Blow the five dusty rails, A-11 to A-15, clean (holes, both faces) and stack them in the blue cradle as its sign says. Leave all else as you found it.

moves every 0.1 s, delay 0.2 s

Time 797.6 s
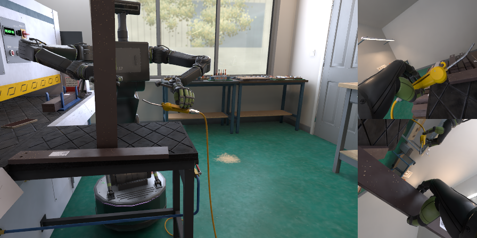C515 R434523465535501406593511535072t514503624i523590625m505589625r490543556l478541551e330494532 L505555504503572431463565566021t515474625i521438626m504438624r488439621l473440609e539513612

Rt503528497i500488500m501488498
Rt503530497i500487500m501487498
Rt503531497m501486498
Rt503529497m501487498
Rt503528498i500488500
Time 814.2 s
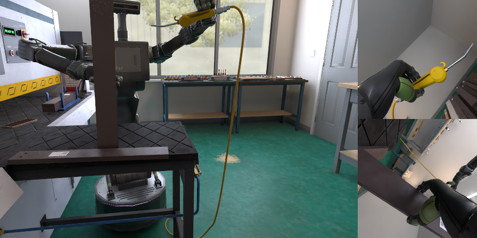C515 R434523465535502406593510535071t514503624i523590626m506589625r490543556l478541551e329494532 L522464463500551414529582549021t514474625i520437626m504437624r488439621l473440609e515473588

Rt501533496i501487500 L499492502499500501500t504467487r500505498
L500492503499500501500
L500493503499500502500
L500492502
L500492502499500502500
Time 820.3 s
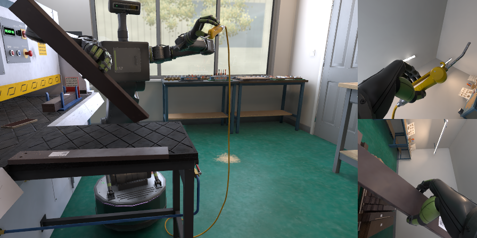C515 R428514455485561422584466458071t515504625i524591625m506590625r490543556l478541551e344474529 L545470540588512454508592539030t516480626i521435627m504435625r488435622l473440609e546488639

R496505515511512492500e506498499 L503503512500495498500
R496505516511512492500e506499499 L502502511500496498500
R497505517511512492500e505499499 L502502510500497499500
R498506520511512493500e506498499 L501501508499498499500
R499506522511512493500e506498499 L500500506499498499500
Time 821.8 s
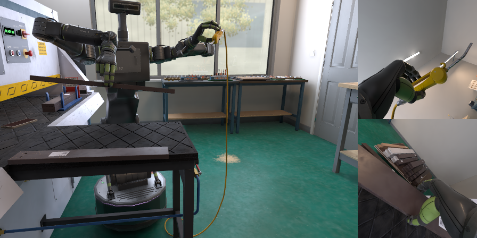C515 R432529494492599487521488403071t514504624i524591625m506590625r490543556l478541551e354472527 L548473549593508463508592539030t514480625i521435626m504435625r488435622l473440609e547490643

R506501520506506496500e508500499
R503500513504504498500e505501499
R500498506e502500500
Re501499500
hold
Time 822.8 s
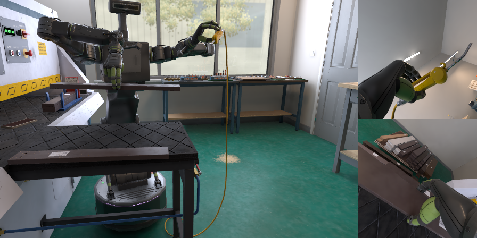C515 R436531506499600500508500400071t514504624i524591625m506590625r490543556l478541551e357473527 L548473549593508463508592539030t515480626i521435626m504435625r488435622l473440609e547490642

R497497502 B490497475
B487496468
B485495462
B482495455
B480495449
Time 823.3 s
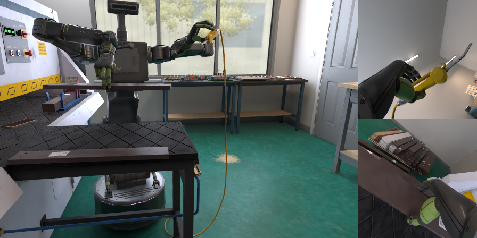C515 R421531508500600500499500400071t514504624i524591625m506590625r490543556l478541551e342473538 L537473542589508455511592538030t515480626i521435626m504435625r488435622l473440609e543490633

B478494444
B476494438
B473493433
B472493429
B470492426
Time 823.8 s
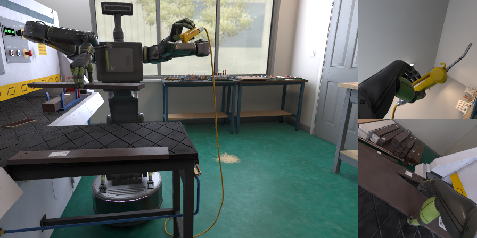C515 R388532519500600500478500402071t514504624i524591625m506590625r490543556l478541551e316473566 L509473528578508438519592535030t515480626i521435626m504435625r488435622l473440609e533490616

Lt501486497 B469493422
B468492420
B468492418
B467492417
B466493415
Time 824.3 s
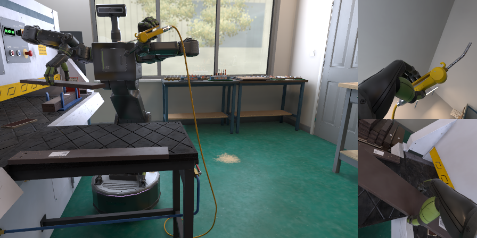C515 R347531546500600500451500413071t514504624i524591625m506590625r490543556l478541551e291473612 L465473520557508418528592529030t515480625i521435627m504435625r488435622l473440609e513490596

B466492416
B467492416
Rt503531497i499486500 B468492418
B468492419
B468492421
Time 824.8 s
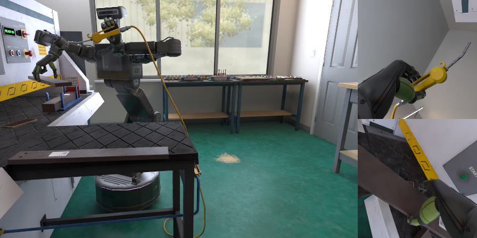C515 R313531587500600500426500432071t514504624i524591625m506590625r490543556l478541551e280473667 L417473525528508404536592518030t516480625i521435627m504435625r488435622l473440609e486490582

R501497501 B470493424
B471493428
B473493433
B475494437
B477495442
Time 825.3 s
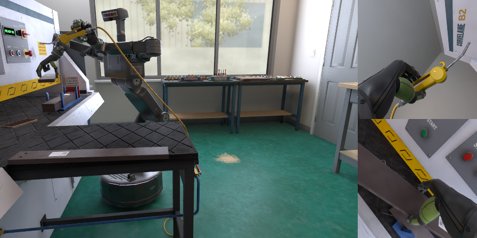C515 R295531631500600500410500456071t515504625i524591625m506590625r490543556l478541551e286473716 L377473543500508400539592507031t516480625i521435627m504435625r488435622l473440609e460490578

Lt496485498 B480495447
B482495454
B484495460
B487496467
B490497474
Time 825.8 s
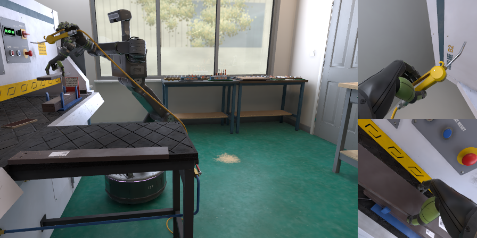C515 R290531664500600500403500475071t515504625i524591625m506590625r490543556l478541551e297473748 L352473561480508402540592500031t516480626i521434627m504435625r488435622l473440609e442490579

B493498481
B495499488
Rt501531497
hold
hold
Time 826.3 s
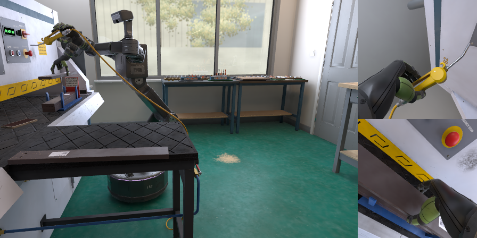C515 R290531677500600500402500482071t515504625i524591625m506590625r490543556l478541551e303473758 L344473569472508404540592496031t515480626i521435627m504435625r488435622l473440609e436490580

hold
hold
hold
hold
hold
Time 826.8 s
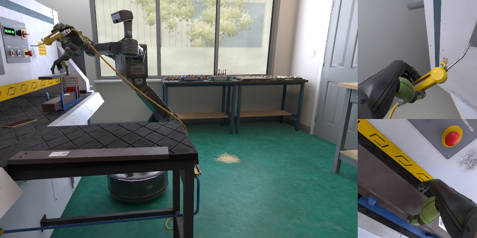C515 R290531677500600500402500482071t515504625i524591625m506590625r490543556l478541551e303473757 L344473569473508404540592496031t515480626i521435627m504435625r488435622l473440609e437490580

hold
hold
hold
hold
hold
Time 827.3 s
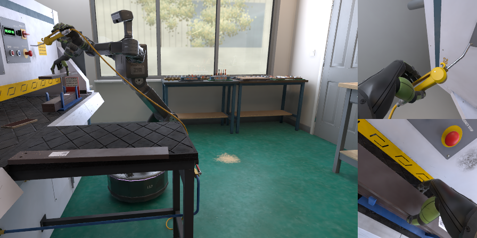C515 R290531677500600500402500482071t515504625i524591625m506590625r490543556l478541551e303473757 L344473569473508404540592496031t515480626i521435627m504435625r488435622l473440609e437490580

R497501504500499500500
R493506507499498500500
R488517511498498500500
R486526514498497501500
R488535513
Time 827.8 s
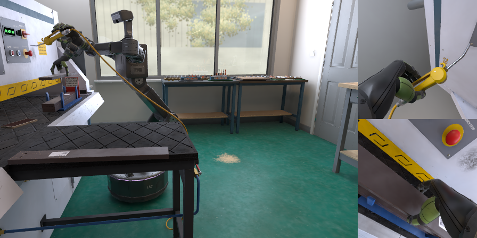C515 R288534678500600499402500481071t515504625i524591625m506590625r490543556l478541551e302476761 L344473569473508404540592496030t515480626i521435627m504435625r488435622l473440609e437490580

R492540511499498500500e496521507
R496540507e496520503
R499535504e497517496
R501531503e497517496
R501527502e497516496
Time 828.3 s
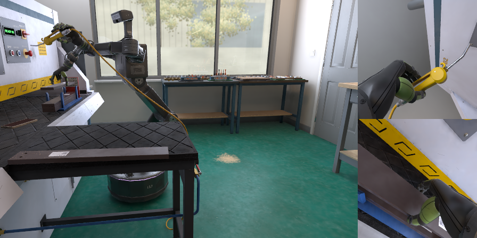C515 R282555683500600497403499477071t514504625i524591625m506590625r490543556l478541551e300487764 L344473569472508404540592496031t515480626i521435627m504435625r488435622l473440609e437490580

R501524503t500531497e498513496
R500520504e499510498
R500513506e500507500
R500506507
R500502508t498531496
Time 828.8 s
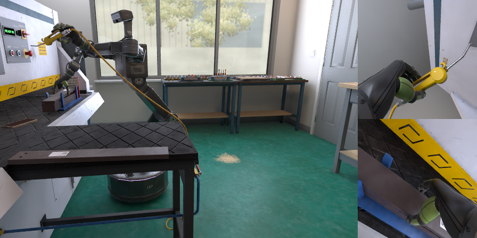C515 R282569684500600497403499477071t516504625i524591625m506590625r490543556l478541551e299493763 L344473569473508404540592496030t515480626i521435627m504435625r488435622l473440609e437490580

R500501508
hold
Rt495530497
Rt494528497
R500499507t494527497i499486500m500486498
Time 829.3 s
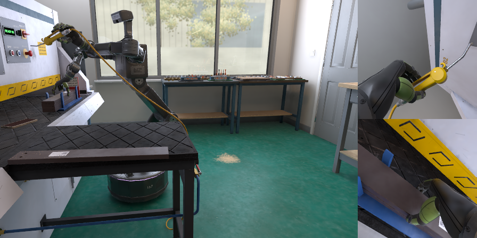C515 R282571685500600497403499477071t518505625i524592625m507590625r490543556l478541551e299494764 L345473569473508404540592497030t515480626i521435627m504435625r488435622l473440609e437490580

R500501507t495520499i499490501m500489499
Rt498507500i500497500m500496500
Rt500499500i500501500m499501500
Rt500497500i500503500m499503500 Lt500486497
Rt500495500i500505500m500505500
Rt498490500i499508500m500509500r500498503l500500503
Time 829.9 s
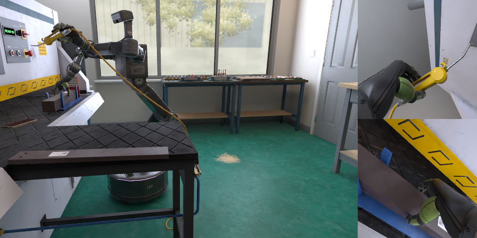C515 R282571686499600497403499478076t518502625i525594625m507592625r490543556l478541551e299494765 L344473570472508404540592496031t515480626i521435627m504435625r488435622l473440609e437490580

Rt498493500i499504500m500506500r500497504l500499503
Rr500498507l501498506
R500498501t499501500l500499503
R500495501r500500504l500500503
R500490501t499497500i500503500m500503500r500500502l500500502
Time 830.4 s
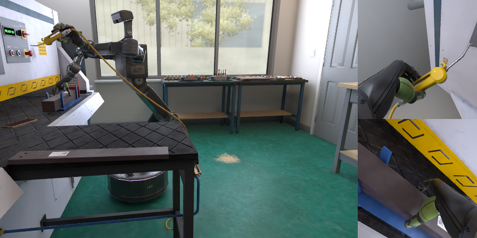C515 R282571686500600498403499477090t516494625i524599625m507599625r490540563l479540556e299494765 L344473569473508404540592496030t515480625i521435627m504435625r488435622l473440609e437490580

R501482501r500500502
R501473502r500500502
R502463505l500500501e504479509
R504458510500499500500
R509457518500497500500
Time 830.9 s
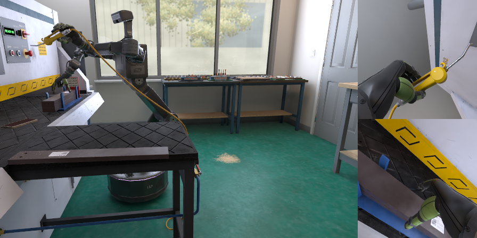C515 R282560687500600497403499477095t515492624i524602625m507602625r490540566l478540558e300488767 L344473569473508404540592496030t515480625i521435627m504435625r488435622l473440609e437490580

R513459526501496500500l501499501
R516461533501495500500
R518463537501494500500
R519465539501494499500
R519465538501494499500e525498544
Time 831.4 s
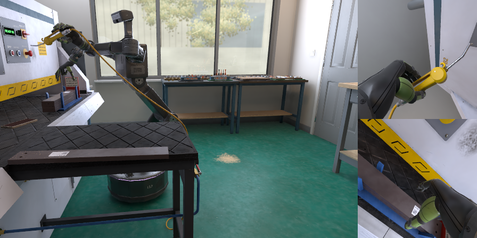C515 R289538701499600498405499470096t515491624i524602625m507602625r490540566l479539560e307481786 L344473569472508404540592496030t515480625i521435627m504435625r488435622l473440609e437490580

R518465538501494499500e527502542
R518465537501494499500e526509538
R517468534501495500500e524510532
R515473529501495500500
R511481521
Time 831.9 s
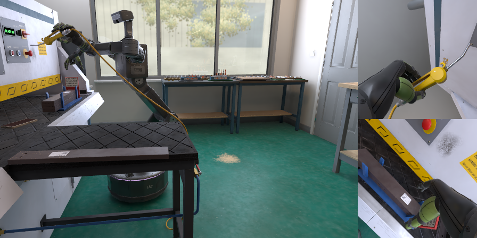C515 R299520721499600499408499460096t515491624i524602625m507602625r490540566l479539560e321484807 L344473570472508404540592496030t515480625i521435627m504435625r488435622l473440609e437490580

R506488513501498499500
R503494506
hold
hold
hold
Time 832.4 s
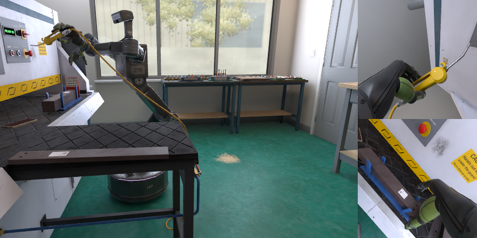C515 R302515727500600500410500457096t515491624i524602625m507602625r490540566l479539560e326486812 L344473569473508404540592496030t515480625i521435627m504435625r488435622l473440609e437490580

hold
B501500502
B502501506
B505502513
R500499500 B508503521
B511503528
B513504535
